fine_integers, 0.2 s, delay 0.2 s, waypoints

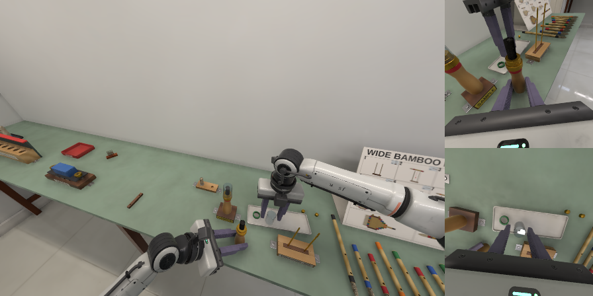R 478 -90 49, 0 -1 -100, 4 -100 1, 47. L 379 9 24, 48 -68 -55, -82 -57 -1, 34. Base. Camera 155 20 574, 78 18 -60, 22 -97 0
47795,-9023,4859,31276,560,-66,4718,37934,936,2423,21641,-11323,11642,3425,0,0,0

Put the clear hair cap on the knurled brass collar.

47810,-9064,4337,31374,545,36,4418,37939,893,2235,21675,-11263,11598,2425,-34,1,-2
